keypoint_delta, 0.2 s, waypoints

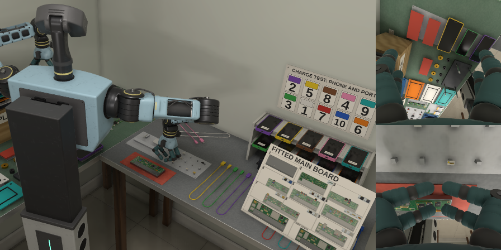R -22 1099 1416, -8 99 -11, 84 1 -55, 8, tips 18 -12 109, 19 12 109, -19 12 109, -19 -11 108. L -595 805 1637, 0 100 0, 97 0 -25, 112, tips 19 66 131, 19 -66 131, -19 -66 131, -19 66 131. Base. Camera 1982, 4 53 84, 100 -7 0

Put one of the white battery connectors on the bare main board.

R518504501511501505503501510t500500500i500500500m500500500r500500500 L500500500 B500500500
